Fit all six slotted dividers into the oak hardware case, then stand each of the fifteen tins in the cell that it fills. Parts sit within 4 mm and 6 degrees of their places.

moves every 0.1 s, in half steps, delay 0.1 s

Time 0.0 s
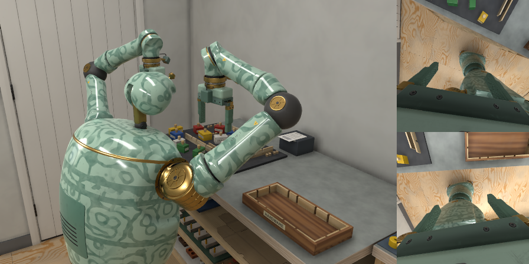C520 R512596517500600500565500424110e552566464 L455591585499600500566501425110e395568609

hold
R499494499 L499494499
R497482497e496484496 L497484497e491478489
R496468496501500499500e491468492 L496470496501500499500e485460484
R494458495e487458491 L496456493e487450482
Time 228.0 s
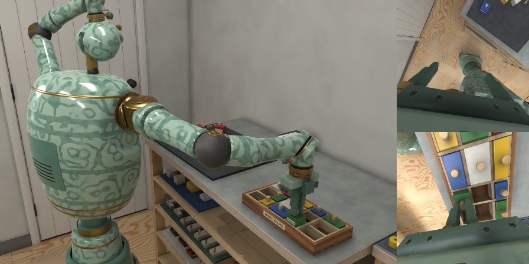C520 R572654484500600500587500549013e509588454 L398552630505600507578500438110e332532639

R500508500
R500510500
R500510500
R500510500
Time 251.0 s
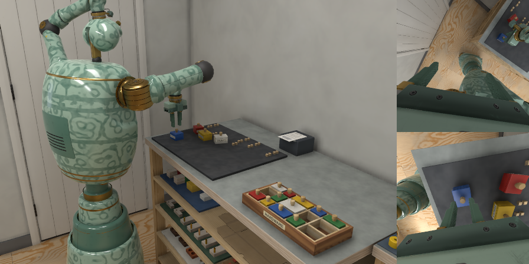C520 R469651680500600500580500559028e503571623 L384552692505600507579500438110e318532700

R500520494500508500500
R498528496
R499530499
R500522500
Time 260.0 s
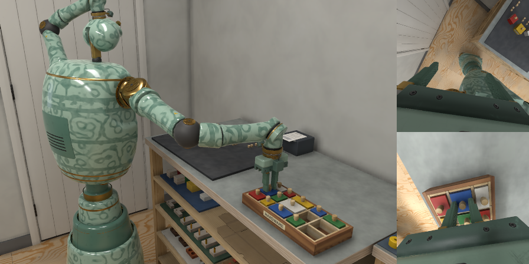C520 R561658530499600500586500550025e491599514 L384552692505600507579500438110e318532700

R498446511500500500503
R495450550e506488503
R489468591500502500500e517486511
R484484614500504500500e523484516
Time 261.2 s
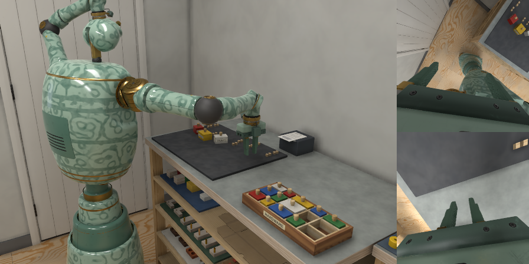C520 R548648592500600499589500545028e510583533 L384552692505600508579500438110e318532700

R463500619503504500500
R462498617
R460500616501504501500
R458500616e526472598
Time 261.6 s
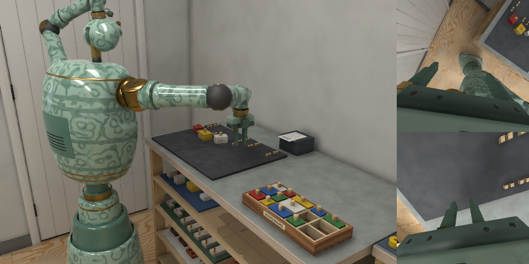C520 R540649618500600499591500542028e518577552 L384552692505600508579500438110e318532700

R456498615503504500500e518474598
R455498613e511478603
R452500614503504500500
R449498611
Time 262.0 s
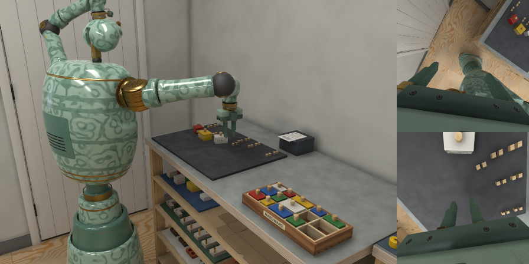C520 R529649646500600499592501539028e521572575 L384552692505600508579500438110e318532700

R447498612501504499500
R446500611501504499500
R443498608
R442498607503504500500
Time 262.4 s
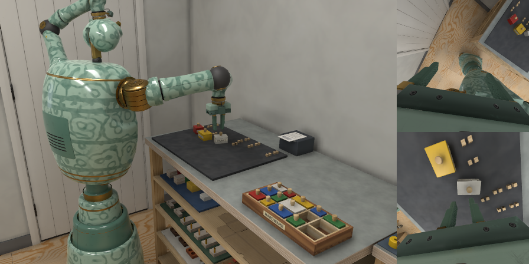C520 R517648669500600499593500537028e517572599 L384552692505600508579500438110e318532700

R442498607e456504603
R439498607503504500500e446504602
R437500603
R444502590501502499500
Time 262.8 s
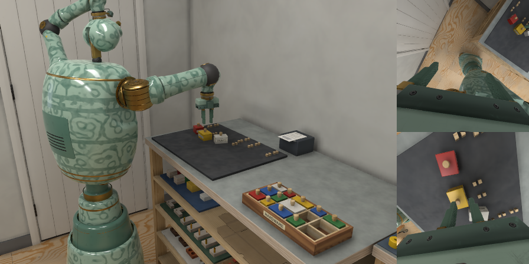C520 R505649689499600499594501535028e505574621 L384552692505600507579500438110e318532700

R450502577501504499500
R462506555
R477510533
R492506517
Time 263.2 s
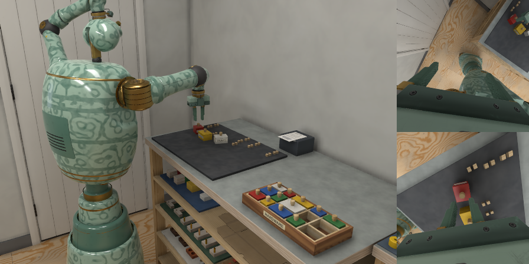C520 R497650702500600499594500533028e495578633 L384552692505600507579500438110e318532700

hold
R500498500
hold
R501500499
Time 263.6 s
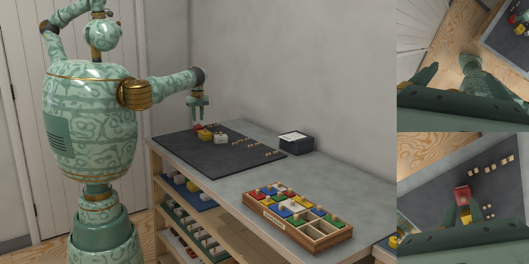C520 R497650703500600500594500533028e494579633 L384552692505600507579500438110e318532700

R501510499501502499500
R503520500503504500500
R500526500501504501500
R500530500500502500500
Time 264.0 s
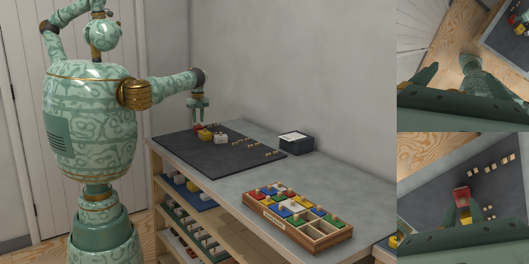C520 R497654703500600500595500531028e495581633 L384552692505600507579500438110e318532700

R500524500
R500510500
R499504499
hold
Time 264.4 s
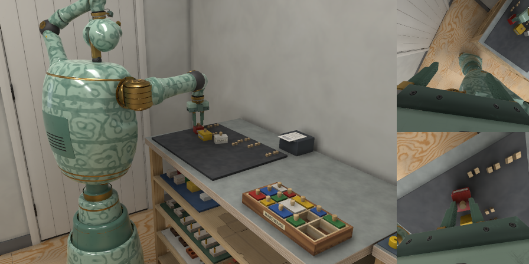C520 R497658703500600500595500531028e494583634 L384552692505600507579500438110e318532700

hold
R500498500500500500471
hold
hold
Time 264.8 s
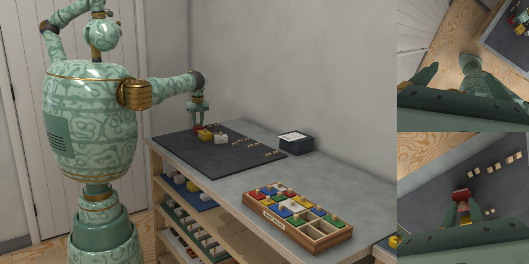C520 R497658703500600500595500531014e494583634 L384552692505600507579500438110e318532700

hold
R500496497
R500486497
R500470500e500476500
R500448500
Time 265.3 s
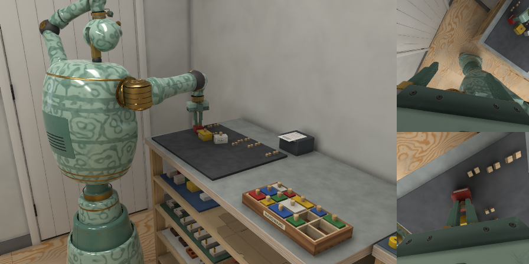C520 R497656703500600500595500531013e494581633 L384552692505600507579500438110e318532700

R499432499
R499436499
R500454500
R500474500
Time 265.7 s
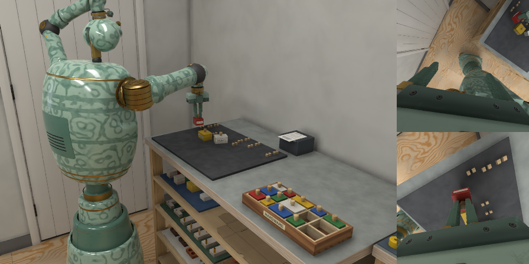C520 R497643703500600501595499531013e495574632 L384552692505600507579500438110e318532700

hold
hold
hold
B499497500
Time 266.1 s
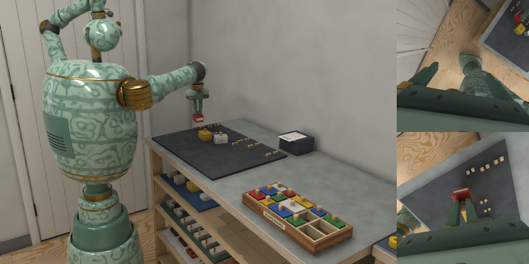C520 R497641703500600500595500531013e495573632 L384552692505600507579500438110e318532700

B496489500
B492478499
B488469498
B486462498
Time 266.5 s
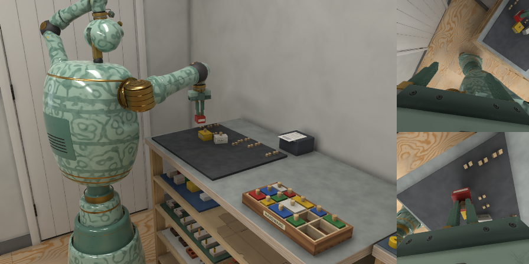C520 R503642692500600500595500531013e500573624 L391552682506600507578500438110e323532692

B486459499
B486462499
B488467499
B491474499
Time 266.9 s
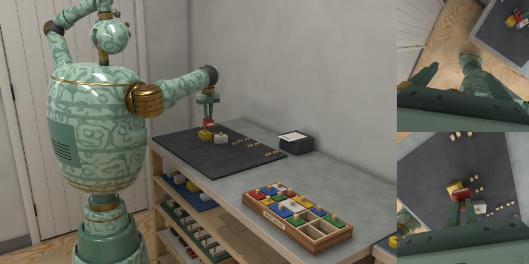C520 R512641678500600501595500530013e509573608 L400552667505600508578501438110e332532677

B495485499
hold
hold
hold
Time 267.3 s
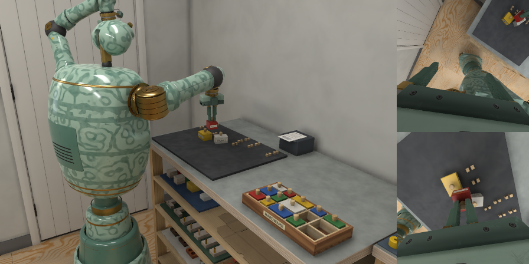C520 R514642676500600500595500530013e512573605 L401553666505600507578500438110e335532674

hold
hold
hold
hold
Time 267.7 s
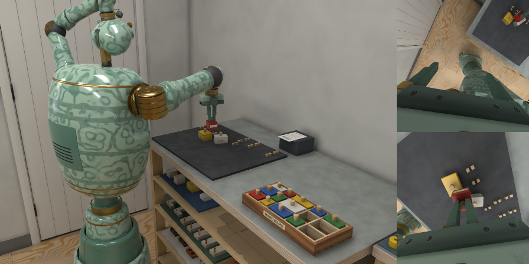C520 R514642675500600500595500530013e512573605 L401552665505600507578500438110e335532674

hold
hold
hold
R513490477500506500500
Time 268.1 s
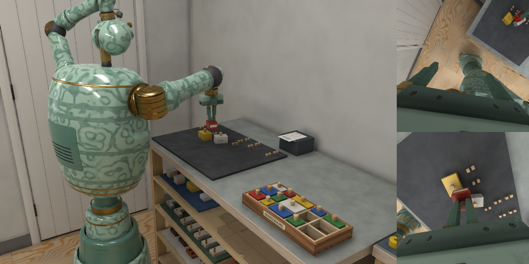C520 R514642675500600500595500530013e511573605 L401552666505600507578500438110e335532674

R529482448500512500500
R545482419500516500500
R556490399500522500500
R561496390499524501500e557472400
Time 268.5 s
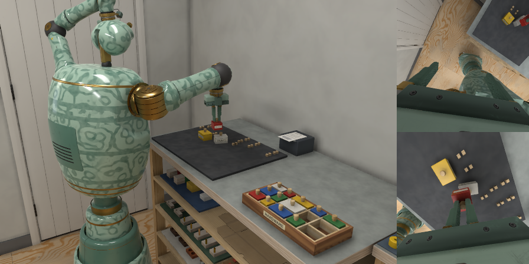C520 R523639660501600501598499518013e524567589 L401552666506600507578500438110e335532674

R561498387499524501500
R558498385499524501500
R558498382499526501500
R557498380497526500500
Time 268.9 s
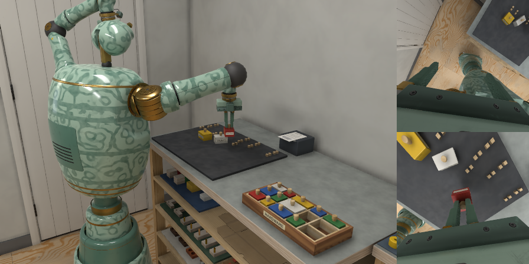C520 R537639632500600501600500497013e533564565 L401552666506600507578500438110e335532674

R555500382497526500500
R552500382499526501500e513524386
R552498382499524501500e503526385
R551498378497524500500e494532386
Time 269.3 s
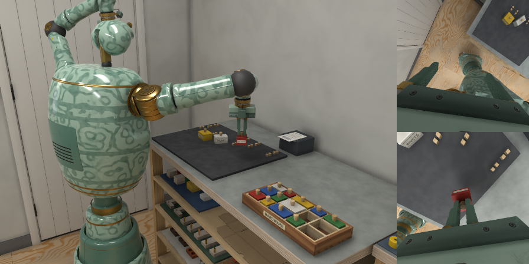C520 R549639606500600501598500479013e536568540 L401553666505600507578500438110e335532674

R549500377497526500500e486538392
R548500378497526500500
R547498379499526499500
R544498377499526499500
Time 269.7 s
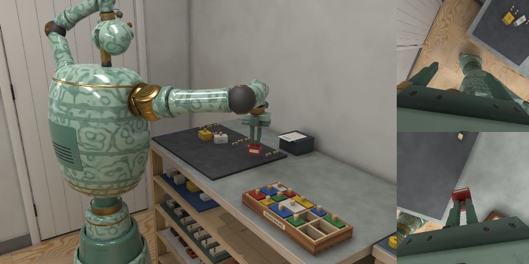C520 R558639583500600501593500462013e531576517 L401552666506600507578500438110e335532674

R542498375497524500500
R542498375499524501500
R541500377499526501500
R539500375497526500500
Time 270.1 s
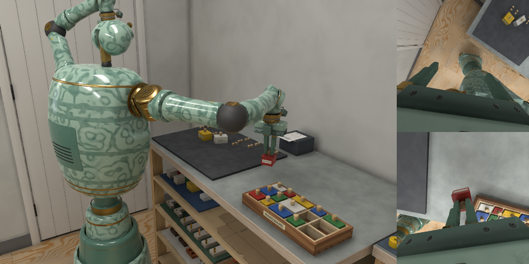C520 R567639557500600501584501446013e522585501 L401552666506600507578500438110e335532674

R536498373497526500500
R534498373499526499500e463536463
R532500374499524499500
R532500374497524500500
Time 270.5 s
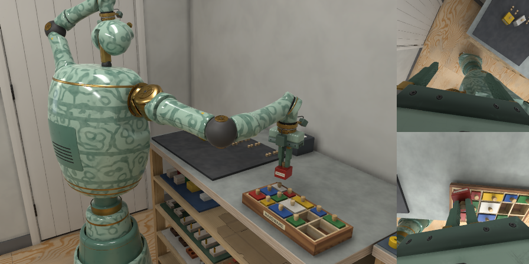C520 R575639530500600501572501431013e514592492 L401552665506600507578500438110e335532674

R531498373497526500500
R528498373497526500500e488512492
R525504376499524499500e497510497
R522516392499522499500e501506501
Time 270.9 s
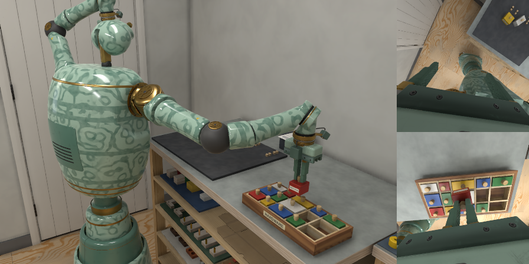C520 R582639503500600501558501419013e512594490 L401552666506600507578500438110e335532674

R517528414497516500500
R510534452497508500500
R504534484
R500522497
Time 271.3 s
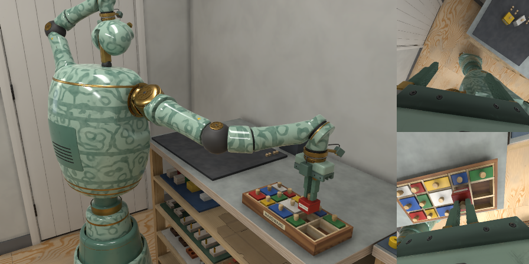C520 R584647491499600500552500414013e513595491 L401552666505600507578500438110e335532674

hold
hold
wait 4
R500498503
hold
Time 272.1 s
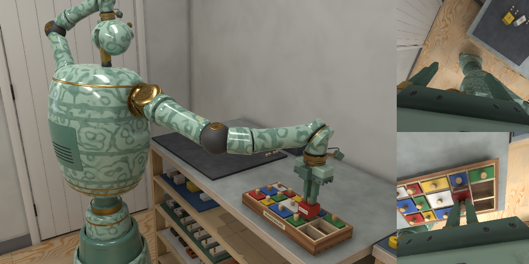C520 R584648492500600500552500414013e513595491 L401552666505600507578500438110e335532674

R500498500
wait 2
R499504499501502499500
R499508499
R499510499503502497500
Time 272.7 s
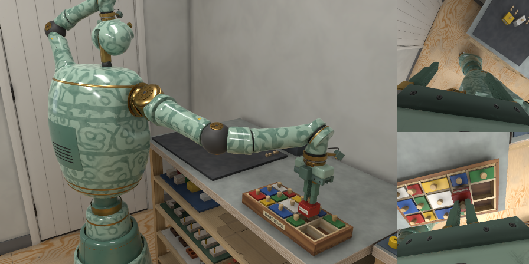C520 R584649491500600501551500414013e512595491 L401552666505600507578500438110e335532674

R499510499503502497500
R497510500
R497510500
R499510499
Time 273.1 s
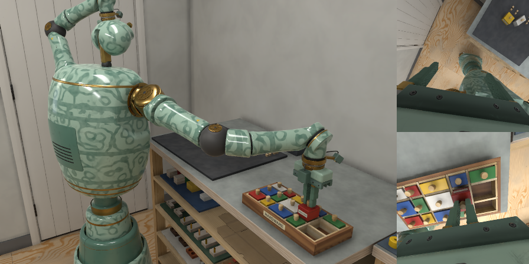C520 R584651491501600502550501414013e511596490 L401552666505600507578500438110e335532674

R500510497
R500508500
R500508500e500510503
R499510499
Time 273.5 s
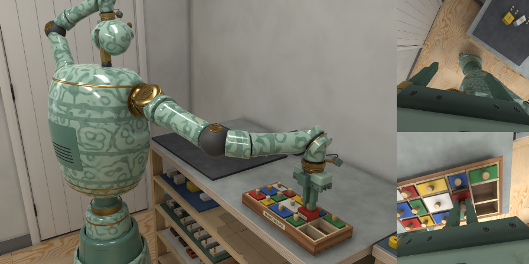C520 R584653491501600502550501414013e511597490 L401552666505600507578500438110e335532674

R500510500
R500510500
R500508500
R499510499
